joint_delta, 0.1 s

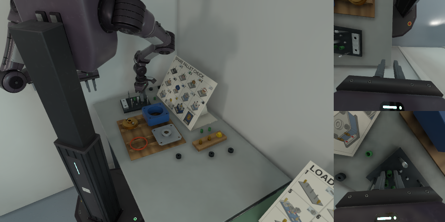R joints 55 9 -102 57 -56 -20 41, 436 -41 788, 0 -1 -100, -100 -8 0, 23. L joints -40 8 -10 129 0 -89 57, 248 184 922, 0 0 -100, -71 71 0, 23. Torso joints 899. Base. Camera -604 -623 1590, 73 29 -61, 36 -93 -2

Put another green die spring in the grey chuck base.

R509513508529485493513506 B500500500
